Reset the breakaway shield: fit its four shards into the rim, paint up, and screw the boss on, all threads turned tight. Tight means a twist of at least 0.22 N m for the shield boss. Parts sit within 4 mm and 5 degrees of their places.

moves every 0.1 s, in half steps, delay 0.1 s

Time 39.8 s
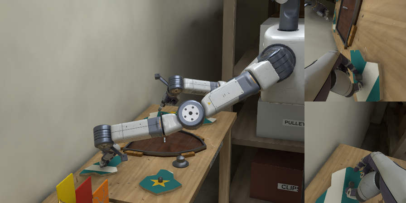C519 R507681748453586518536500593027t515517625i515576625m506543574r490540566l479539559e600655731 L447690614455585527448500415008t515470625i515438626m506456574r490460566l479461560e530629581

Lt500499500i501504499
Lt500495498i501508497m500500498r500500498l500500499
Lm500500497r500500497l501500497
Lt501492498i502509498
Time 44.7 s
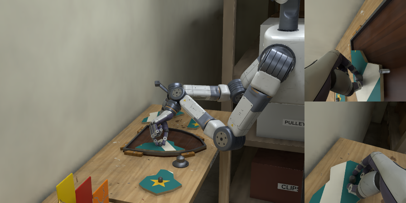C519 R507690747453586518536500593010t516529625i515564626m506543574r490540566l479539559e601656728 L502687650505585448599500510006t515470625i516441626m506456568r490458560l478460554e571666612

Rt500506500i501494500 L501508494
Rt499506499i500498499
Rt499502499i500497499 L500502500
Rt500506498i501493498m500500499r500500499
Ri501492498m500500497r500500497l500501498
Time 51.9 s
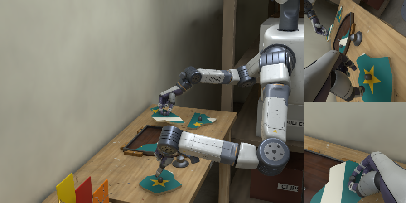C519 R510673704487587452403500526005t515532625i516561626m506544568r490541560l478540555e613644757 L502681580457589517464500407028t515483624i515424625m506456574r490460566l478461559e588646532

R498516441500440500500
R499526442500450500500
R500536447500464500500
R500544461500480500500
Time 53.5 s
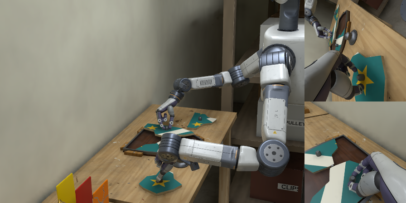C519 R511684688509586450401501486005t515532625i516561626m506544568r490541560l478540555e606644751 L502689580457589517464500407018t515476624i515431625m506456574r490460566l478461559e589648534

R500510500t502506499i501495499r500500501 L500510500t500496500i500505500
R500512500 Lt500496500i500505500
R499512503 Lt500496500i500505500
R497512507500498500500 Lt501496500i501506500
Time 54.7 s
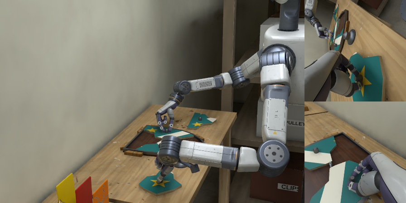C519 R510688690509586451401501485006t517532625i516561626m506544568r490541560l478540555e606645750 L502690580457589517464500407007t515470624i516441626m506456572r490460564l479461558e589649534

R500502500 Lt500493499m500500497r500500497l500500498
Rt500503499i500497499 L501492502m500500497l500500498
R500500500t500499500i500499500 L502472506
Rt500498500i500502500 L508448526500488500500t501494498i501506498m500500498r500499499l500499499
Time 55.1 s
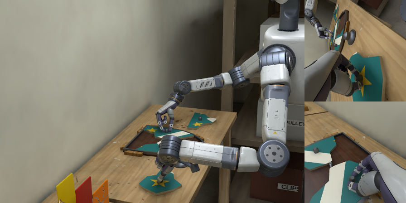C519 R510688689509587451401501485006t516531625i516561626m506544568r490541560l478540555e606645750 L503687581457589517464500407006t515470625i516441626m506456569r490460561l479460555e589648534

R500498500t500496500i500505500 L521432559500470500500
R502484503t500490500i500511500m500500502r500500501l500500501 L535434590498452501500
R505462504t499485499i499517499m500499503r500499503l500500502e500482517 L541448610498442501500t501494499e534534528
R520440518500512500500t499489499i499512499m500500505l500500503 L545466622500438500500e524554554
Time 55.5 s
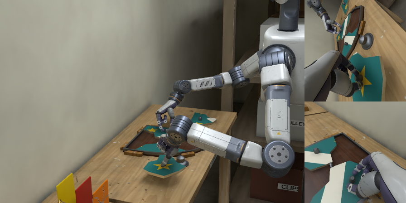C519 R511684690509587451401501485020t516522625i516571626m506544569r490541561l478540555e606644752 L508676596454589502492499400007t515470624i516441626m506456568r490459561l478460555e595651535

R545428537502532499500t499495500i499506500m500500504r500499503 L542480626502436499500e513570583
R571436561503550501500r500500502 L543488628503436501500e507580614
R590452575503560501500i500499500m500500502r500500502l501500501 L543494628501436502500e509586644
R600476582503564501500r500500502l501500501 L543498628501434502500e514578670
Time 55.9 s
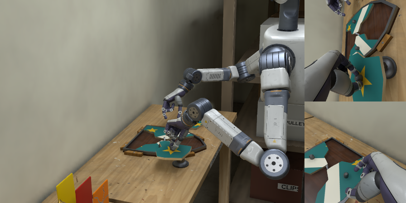C519 R523672700494587452401501514028t515517625i515577626m506544573r490540565l478540558e621641763 L517673620458589484535500406007t515470625i516441626m506456568r490459561l478460555e597666557

R602492585503566501500 L541502627500434500500e508558669
R601506584503566498500l500499501 L541508624500434500500e484532637
R598516581503564498500 L539516621498436501500e461512609
R591526573503560498500 L536526609498446501500t501493498e471504600
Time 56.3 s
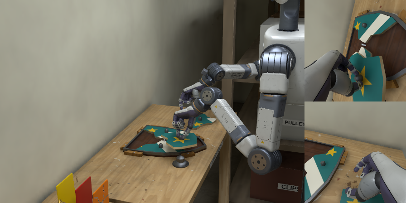C519 R542672718474588461417500556028t515517625i515576625m506543574r490540566l478539559e645640768 L526674645469589467572500431007t515470625i516441626m506456568r490459561l478460555e595674585

R577534564503552498500 L531534592498464501500e498502586
R557540548502540496500 L523540566500480500500r500499499
R535542530501524497500 L514542539
R515534511502510499500 L505532514
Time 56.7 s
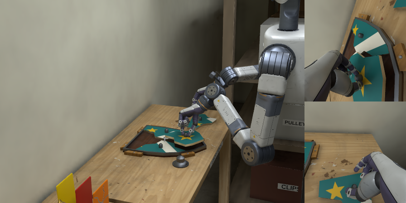C519 R554679728465589471437500577028t515517625i515576625m506543574r490540566l478539559e657639767 L531682660475589462584500445006t516470624i516441626m506456568r490459560l478460555e596675598

R504518502 L499516503
L500504500
hold
hold
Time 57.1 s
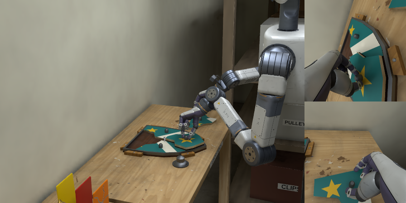C519 R555681729465589472438500578028t515517625i515576625m506543574r490540566l478539559e658640767 L532684660475589462583500445006t516470624i516441626m506456568r490458560l478460555e597675598

R501514502t500506499i500496500 L500502500499500503500
R501530502499500498500
R501538502i500496500 L500506500e493500493
R500536500t500504500i500496500 L500506500e483500490
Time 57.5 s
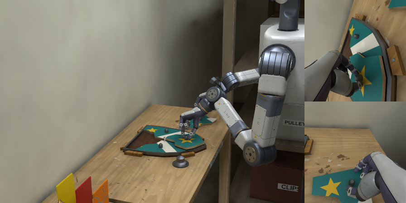C519 R555686729465589472438501578021t515522624i515573625m506543574r490540566l478539559e659641766 L532684660474589462584501445006t516470624i516441626m506456568r490458560l478460555e596675597

R500530500i500496500 L499510498e480498485
R500522500t500503500i500496500 L499512498e483498485
Rt500503500i500496500 L500512500e490498490
Rt499504500i499496500 L503510501
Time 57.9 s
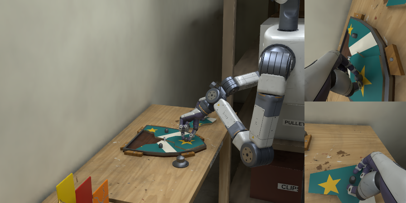C519 R555690729465589472437501578016t516525624i516569625m506543574r490540566l478539559e660642765 L532687660474589462584501445006t516470624i516441626m506456568r490458560l478460555e593674594

Ri499496500 L502508499
R500504500t499504500i500496500 L500508500
Rt499505500i500495500
Ri500495500
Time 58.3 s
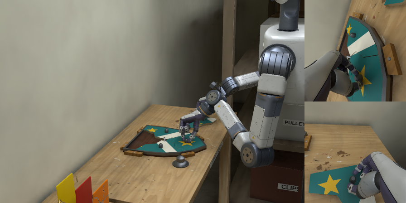C519 R555690729465589472437500578011t516528625i515565626m506543574r490540566l478539559e660642765 L532688660474589462583501445006t515470624i516441626m506456568r490458560l478460555e593674594

Rt499505500i500495500
Rt499505500i501494500
Rt499506500i501494500
Rt499503499i500497499
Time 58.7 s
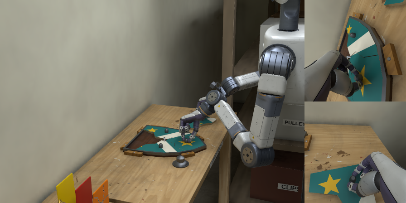C519 R555690729465589472437500578006t516531625i516561626m506543574r490540566l478539559e660642765 L532688660474589462583501445006t515469624i516441626m506456568r490458560l478460555e593674594

Rt500506498i501494498m500500498r500501498l501500499
Rm500500497r500500497l501500497
Rt499508498i501492498
Rm500500497r500500497 Lt500497499i500503499
Rm500500497r500500497l500501498 L500502500t500501500i500501500
L500500500t500502500i500498500
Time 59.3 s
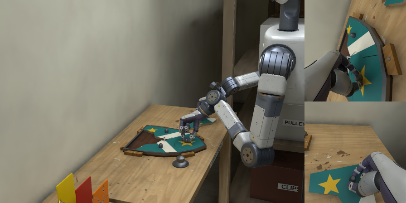C519 R555690729465589472437500578006t516531625i515560626m506544571r490540562l479539556e660642765 L532688660474589462583501445007t515470624i516441626m506456568r490458560l478460555e593674594

Rm500500497r500501498 L500498500t500504500i499496500
R499492498 L500486500t500510500i499487499m500500502r500500502l500500501
R495472496 L499468498t500521500i500474498l500501502
R475446481t500507498i501494498l500500499 L494444480505500497500t500516500i500479499m500500502l501502503
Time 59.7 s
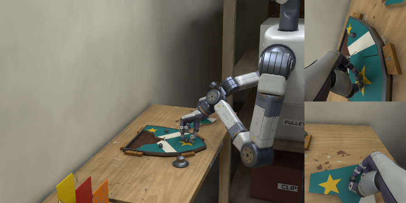C519 R555689729466590472438501578005t515532625i515560626m506544568r490541560l479540555e659642765 L532686660474589462583501445017t515477624i515433626m507456569r490459561l478460555e593674595

R447430458500502500500t501507498 L489424452515502490500t500510500i500488500m500500502r500500502l501501503
R423432434500504500500 L480428417525504483500m500501504r500500502e471492443
R406450419t502507499l501500500 L473454390529504478500r500500502e474488402
R397468413502504499500 L468480372530504477500i500501500m500500503r500500502l500500501e498484380
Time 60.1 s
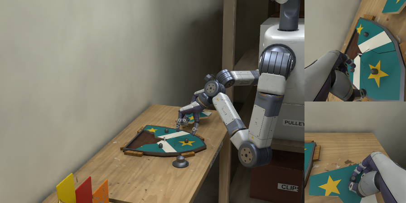C519 R544676720465589472439501579005t515532625i516560626m506544568r490541560l478540554e640652758 L530673649481594473583501444039t515490624i515416625m507457572r490459563l479461558e588673585

R393480411502504499500 L469502369530504477500l500500501
R396488411500506500500 L473516383528504481500r500501501
R396496411e384510412 L478528404525504483500r500501501
R396502411501504502500e390498413 L484536431520502486500
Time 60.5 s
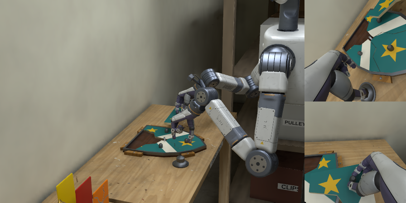C519 R522673702465590473441501581005t516532625i516561626m506544568r490541560l479540554e614658740 L524674625494600493581500441039t515490624i515417625m507456574r490459565l479461559e596669563

R394506412501504502500e399488412 L490538461512500492500
R394510412e407484406 L496530483
R395516414498504501500i501493498e415474403 L499516496
R407526421t500508498e427470414 L500504500500500500500
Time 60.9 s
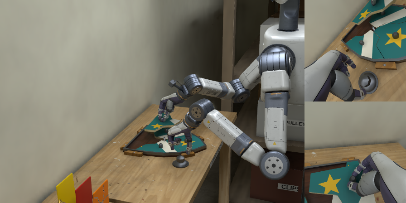C519 R501674684464590475443500582005t516532625i516561626m506544568r490541560l479540554e594654721 L522680618500600500580500441039t515490624i515417625m507456574r490460566l479461559e601668559

R422536432501504502500e435458440
R443544452e447458468
R466542475e466466492 L501500502
R487532495e485482503
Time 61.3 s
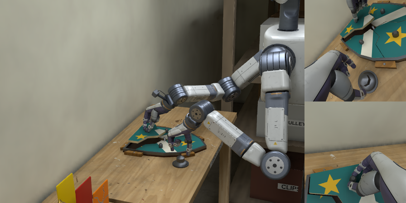C519 R486681671463590476445500583005t516532625i516560626m506544568r490541560l479540554e583646713 L522680618500600500580500441039t515490624i515417625m507456574r490460566l479461559e601668559

R497516499e496494505
R501506502
hold
hold
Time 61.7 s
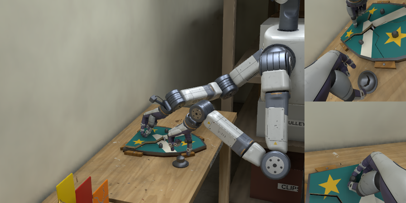C519 R485684671463590476445500583005t516532625i516560626m506544568r490541560l479540554e583645713 L523680618500600500580500441039t515490624i515417625m507456574r490460566l479461559e601668559

R500500500496502501500 L500514500t500496500i500505500
R500500500494502499500e496492508 L500528500
R500502500494502499500e492488510 L502536499t500496500i500505500
R498504501e492486510 L500534500t500496500i500505500
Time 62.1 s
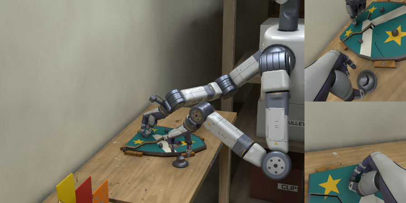C519 R485684671463589474446502584005t516532625i516560626m506544568r490541560l479540554e582644714 L523684618500600500581500441034t515487625i515421625m507456574r490460566l479461559e603668559

R501510502t502507498i501494499m500500501e496492508 L500528500i500505500
R500512500e495492506 L500522500t500496500i500505500
R500512500e495492506 Lt500496500i500505500
R500512500e492490506 Lt500496500i500505500
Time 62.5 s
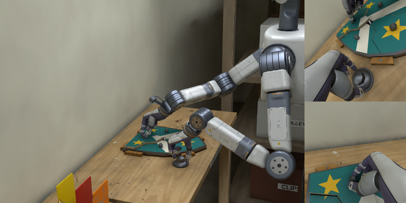C519 R485686671463589473446503584005t516532625i516561626m506544568r490541560l479540554e581643716 L523689618500600500580500441027t515483625i515426625m507456574r490460566l479461559e605668559

R501510502e493490507 Lt500496500i500505500
R500510500e493492505 Lt500495500i500505500
Lt500495500i500505500
Lt500495500i500505500
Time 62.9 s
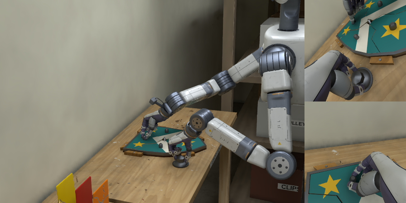C519 R485688671463589473446503584005t516532625i516560626m506544568r490541560l479540554e580641717 L523689618499600500580500441019t515478625i515432626m507456574r490460566l479461559e605668559

Lt500495500i500501500
Lt500498499i501504499
Lt500495499i501507498m500500498r500500498l500500498
Lm500500497r500500497
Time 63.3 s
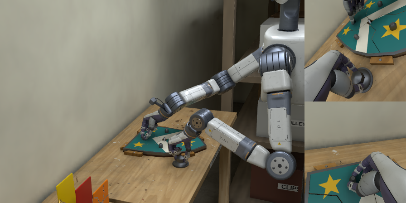C519 R485688671463589473446503584005t516532625i516561626m506544568r490541560l479540554e580641717 L523689618499600500580500441017t515476624i515433626m507456574r490460565l479461559e605668559

Lt500494499i500507499l501500497
Lm500500497r500500497
Lm500500497l501499498
Rt500504499i500497499
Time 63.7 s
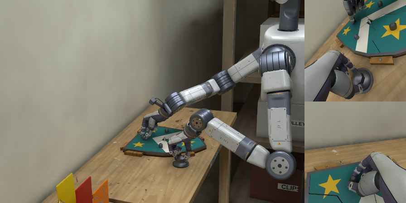C519 R485688671463589473446503584005t516532625i516561626m506544568r490541560l479540554e580641717 L523689618499600500580500441017t515477625i515434626m507456570r490460562l479461556e605668559

Rt500499500i500499500 Lm500500497r500499498l500499498
R500500500t500498500i500502500
R500498500t500496500i499504500
R501488504t500490499i499511499m500500501r500500502l500500501
R504470509t499486499i499518498m500499503r500499503l500500502
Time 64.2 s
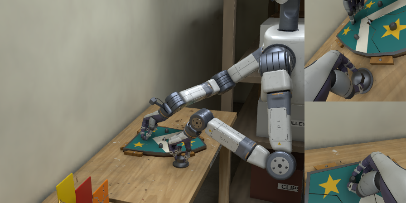C519 R485687671463589473446503584010t516529625i515563626m507544569r490541560l479540554e580641717 L523689618499600500580501441017t515477625i515434626m507456567r490459560l479460554e605668559

R512452528t499489499i500513499m500499504
R526442555t499494500i500506500r500499503l500500502
R538438581t500499500m500500503e526486588 L498492501
R545444598501500502500m500501502r500500502l500500502e539486599 L499472503
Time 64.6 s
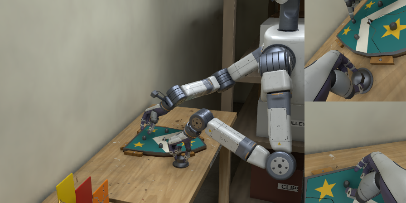C519 R489678678463589473446503584029t515517624i515577625m507543572r490540564l478540557e583639728 L522689618499600500580501441017t515477625i515434626m507456567r490459560l479460554e605668559

R550452606i500499500r500500502e550486602 L496448512500488500500
R554462608e560488599 L492428527500470500500
R554468608498500501500l500500501e567486595 L484426552499454498500
R554472611499500503500e572482589 L479436572499446498500
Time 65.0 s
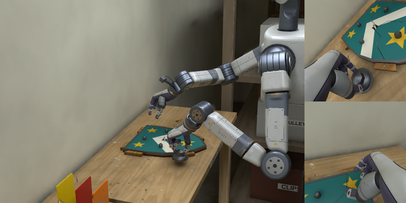C519 R499668699462589474446502584028t515517624i515576625m507544574r490540566l478540558e594637748 L521678621499600500587501452017t515477625i515434626m507456567r490459560l479460554e598671569

R553474614e579478584 L473454588499442498500e417510605
R553474614l501499501e583474579 L472470597500442500500e405494581
R554478608500500500500e586470572 L469486596498442501500e401484572
R553480607e588466566 L469496596500442500500e427484596
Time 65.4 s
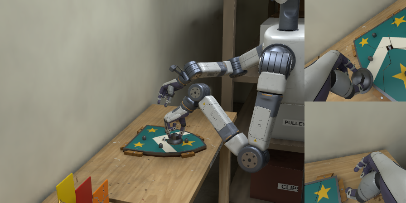C519 R510663722461588474446501584028t515517624i515576625m507544574r490540566l479539559e611632765 L516670639500600500599500489017t515477625i515434626m507456567r490459560l479460554e580671587

R549482600499500503500e584466556 L469504596500442500500e453484616
R542486587e574468544 L472512597500444500500e475482623
R535490568e557472531 L475522587500452500500e479478597
R524492549 L479534572500468500500e471476556
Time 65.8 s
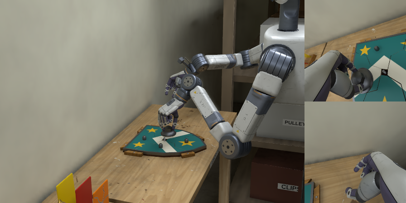C519 R520660741459587473446500584028t515517624i515576625m507544574r490540566l479539560e626625774 L510671658501600500596499529017t515477625i515434626m507456567r490459560l479460554e573667610

R513494530 L485540549501482502500e468480517
R505498511 L490538524e478490496
L494528509e492498491
L499514503500500500500
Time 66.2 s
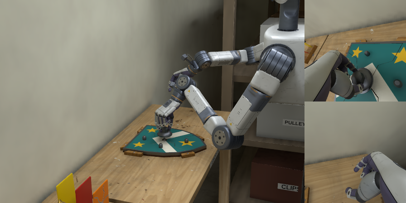C519 R522659746459587473446501584028t515517624i515576625m507544574r490540566l479539560e630623776 L507679667500600500592500540017t515477625i515434626m507456567r490459560l479460554e568665611

hold
hold
hold
L500500500
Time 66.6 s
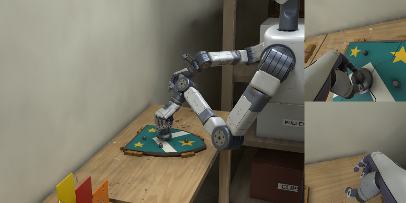C519 R522659746459587473446501584028t515517624i515576625m507544574r490540566l479539560e630623776 L507680668500600500592500540017t515477625i515434626m507456567r490459560l479460554e569665611

L501502502
L501506502501500502500
L501508502
L500510500
L500510500
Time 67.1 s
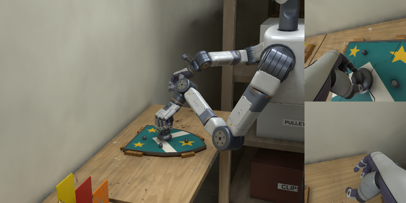C519 R522659746459587473446501584028t515517624i515576625m507544574r490540566l479539560e630623776 L507681668499600500592501540017t515476625i515434626m507456567r490459560l479460554e569666611

L500510500
L500506500500502500500
L500504500500510500500
L500502500500524500500
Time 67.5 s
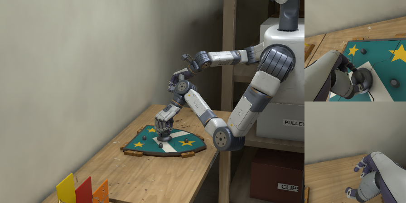C519 R522659746459587473446501584028t515517624i515576625m507544574r490540566l479539560e630623776 L507683668499600500592501539017t515476625i515434626m507456567r490459560l479460554e570666610

L500502500500552500500
L500502500500580500500e475498413
R500500500 L500502500500600500500
L500502500499612498500e456476385
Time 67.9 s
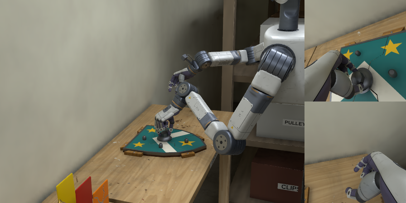C519 R522659746459587473446501584028t515517624i515576625m507544574r490540566l479539560e630623776 L507683668499600500600501499017t516476624i515434626m507456567r490459560l479460554e566666595

L501502502500620500500
L503502501500620500500
L502502499502610499500
L500502500502592499500
